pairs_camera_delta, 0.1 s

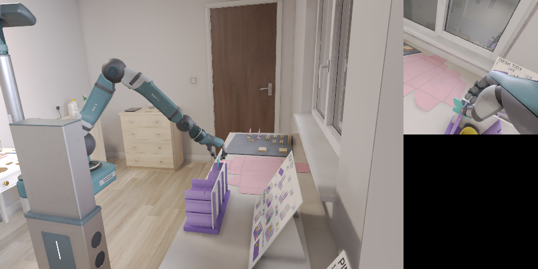R 78 102 1313, 20 80 57, 96 -4 -28, 15, tips 15 31 124, 21 62 125, 4 62 125. Base. Camera 669, -5 -96 -28

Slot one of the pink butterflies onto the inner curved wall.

position x=-1 y=-16 z=-5 rotation rx=-0.1 ry=+0.1 rz=+0.0 grip=+1 thumb thumb_x=+0 thumb_y=-1 thumb_z=+0 index index_x=+0 index_y=+0 index_z=+0 middle middle_x=+0 middle_y=+0 middle_z=+0
